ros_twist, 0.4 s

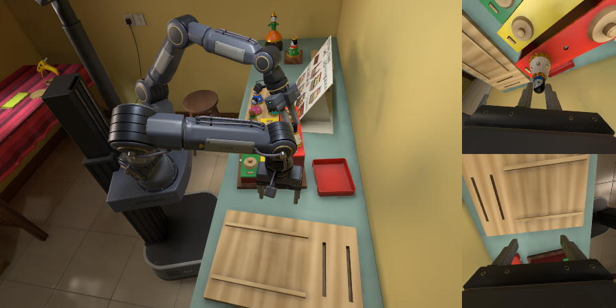R 469 -409 1022, 0 1 -100, -93 36 0, 86. L 573 -171 1072, 28 -39 -88, 80 60 0, 24. Base. Camera 361 -833 1670, -1 69 -72, 99 -11 -12

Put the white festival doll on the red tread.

right_twist: {linear: {x: 0.000, y: 0.000, z: 0.000}, angular: {x: 0.00, y: 0.00, z: 0.00}}
right_gripper: {position: 0.086}
left_twist: {linear: {x: -0.001, y: 0.002, z: -0.022}, angular: {x: 0.02, y: -0.01, z: 0.00}}
left_gripper: {position: 0.042}
cmd_vel: {linear: {x: 0.000, y: 0.000}, angular: {z: 0.000}}
